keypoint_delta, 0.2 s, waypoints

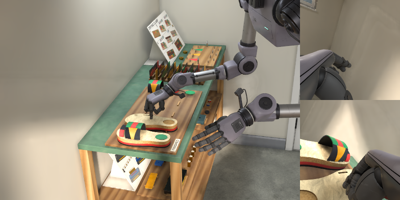R -50 944 1641, -31 94 -13, -87 -34 -36, 0, tips 21 44 80, 20 47 125, 5 43 75, -11 40 66, -27 38 60. L 134 714 1104, -80 53 28, 41 14 90, 96, tips 15 12 123, 26 -105 124, 5 -106 125, -16 -106 122, -40 -102 103. Base. Camera 1010, -3 46 89, 100 6 0

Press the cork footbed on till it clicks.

R500505500500499500500499500t500500500i500500500m500500500r500499501l500500500 L500500500 B500500500
